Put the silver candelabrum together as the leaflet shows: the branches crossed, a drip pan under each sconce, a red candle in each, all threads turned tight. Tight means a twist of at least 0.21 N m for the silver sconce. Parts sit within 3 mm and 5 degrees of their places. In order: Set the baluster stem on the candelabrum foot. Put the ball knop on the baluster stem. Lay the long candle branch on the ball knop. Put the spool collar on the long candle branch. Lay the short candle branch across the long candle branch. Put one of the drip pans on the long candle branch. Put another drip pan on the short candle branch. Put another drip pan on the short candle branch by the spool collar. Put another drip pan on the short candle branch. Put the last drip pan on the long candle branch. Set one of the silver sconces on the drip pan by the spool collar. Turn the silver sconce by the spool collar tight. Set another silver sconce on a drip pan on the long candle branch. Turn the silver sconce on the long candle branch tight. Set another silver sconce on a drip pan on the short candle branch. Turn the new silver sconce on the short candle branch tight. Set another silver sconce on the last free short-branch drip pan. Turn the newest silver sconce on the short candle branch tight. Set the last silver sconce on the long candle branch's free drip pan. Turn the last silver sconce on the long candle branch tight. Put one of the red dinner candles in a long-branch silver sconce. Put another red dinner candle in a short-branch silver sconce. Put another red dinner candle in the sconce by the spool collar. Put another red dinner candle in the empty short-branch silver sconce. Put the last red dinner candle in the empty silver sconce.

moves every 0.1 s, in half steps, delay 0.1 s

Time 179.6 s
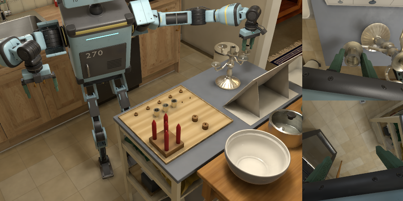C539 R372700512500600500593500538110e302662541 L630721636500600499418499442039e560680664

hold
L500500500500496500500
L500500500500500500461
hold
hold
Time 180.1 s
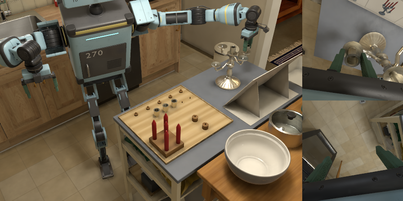C539 R372700512500600500593500538110e302662541 L630721636500600499431499428029e560680665

hold
L500500500500504500500
L500500500500538500500
L500500500500582500500
L500500500500606500500
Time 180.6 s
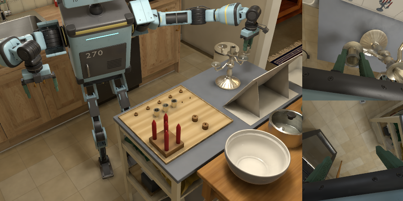C539 R372700512500600500593500538110e302662541 L630721636500600499413499451029e560680665

L500500500500612500500
L500500500500612500500
L500500500500612500500
L500500500500612500500
L500500500500612500500
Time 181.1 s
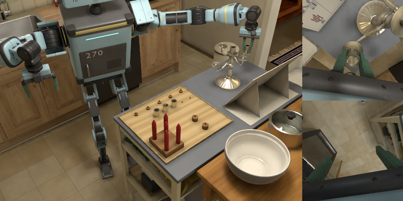C539 R372700512500600500593500538110e302662541 L630721636500600499414500550029e560680665

L500500500500612500500
L500500500500612500500
L500500500500612500500
L500500500500612500500
L500500500500612500500
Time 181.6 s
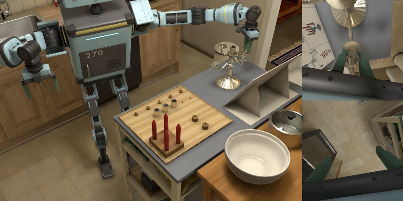C539 R372700512500600500593500538110e302662541 L630721636500600499500501600029e560679665

L500500500500612500500
L500500498500614500500
L500500498500614500500
L500500498500612500500
L500500498500612500500
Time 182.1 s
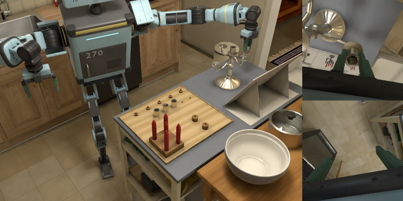C539 R372700512500600500593500538110e302662541 L630721636500600499586500550029e560679665

L500500498500612500500
L500500498500612500500
L500500498500612500500
L500500498500612500500e500492502
L500500498500612500500
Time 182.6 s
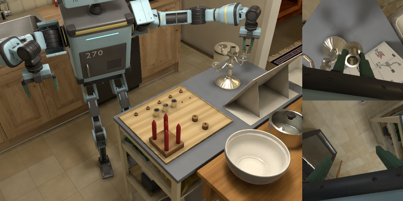C539 R372700512500600500593500538110e302662541 L630721636500600499587500451029e560679665

L500500498500614500500
L500500498500614500500
L500500498500612500500
L500500498500604500500
L500500500500594500500
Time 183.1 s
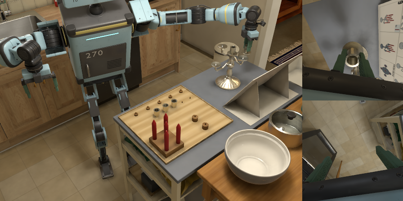C539 R372700512500600500593500538110e302662541 L630721636500600499504499400029e560679665

L500500500500560500500
L500500500500524500500
hold
hold
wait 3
L498500500
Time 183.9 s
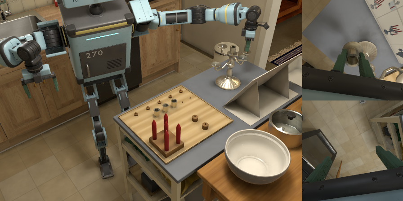C539 R372700512500600500593500538110e302662541 L630721636500600499476499403029e560679665

hold
hold
L498500500500500500510
hold
hold
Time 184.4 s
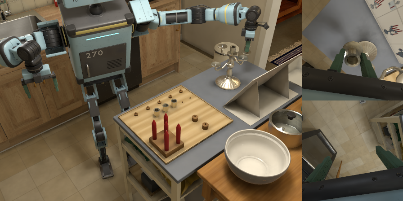C539 R372700512500600500593500538110e302662541 L630721636500600499476499403039e559678666

hold
L502500500500496500500
L500500500500462500500
L500500500500420500500
L500498500500396500500
L500500500500388500500
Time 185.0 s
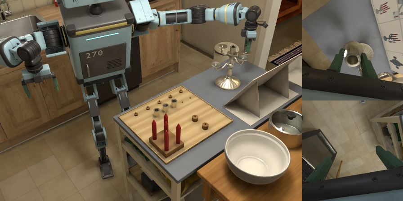C539 R372700512500600500593500538110e302662541 L630721636500600499515499401039e560679665

L500500500500388500500
L500500500500388500500
L500500500500388500500
L500500500500388500500
L500500500500388500500
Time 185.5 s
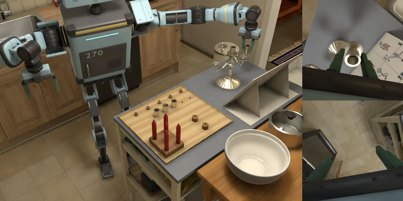C539 R372700512500600500593500538110e302662541 L630721636500600499593500463039e559679665

L500500500500388500500
L500500500500388500500
L500500500500388500500
L500500502500388500500e500494502
L500500502500386500500
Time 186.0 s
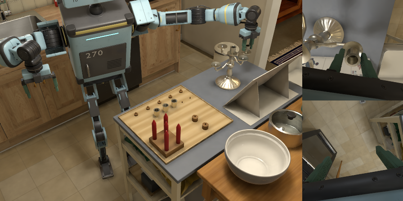C539 R372700512500600500593500538110e302661541 L630721636500600499579500562039e560679665

L500498500500388500500
L498500498500388500500
L500500500500388500500
L500498502498388500500
L500500500498388500500
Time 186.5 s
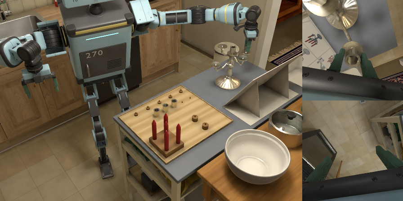C539 R372700512500600500593500538110e302661541 L630721636500600500496500600039e560679665

L500500500500388500500
L500500498500388500500
L500500500500388500500
L500500500500388500500
L500500500500388500500
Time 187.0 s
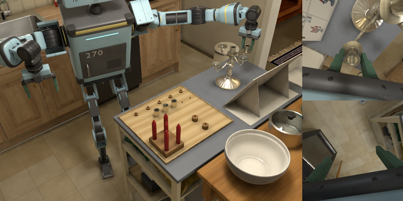C539 R372700512500600500593500538110e302661541 L630721636500600499407500538039e560680665

L500500500500388500500
L500500500500388500500
L500500500500394500500e500494502
L500500500500406500500
L500498500500440500500
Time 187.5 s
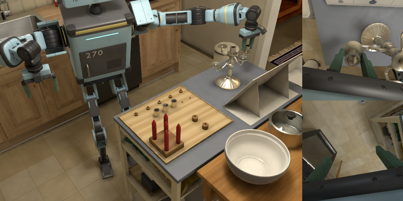C539 R372700512500600500593500538110e302661541 L630721636500600499414499449039e560680665

L500500500500476500500
hold
L500500500500500500461
hold
hold
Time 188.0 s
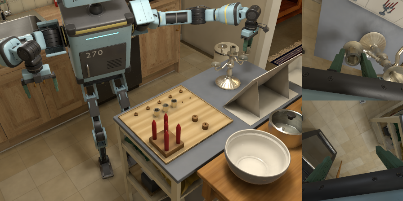C539 R372700512500600500593500538110e302661541 L630720636500600499431499427029e560679665

hold
L500500500500504500500
L500500500500538500500
L500500500500582500500
L500500500500606500500
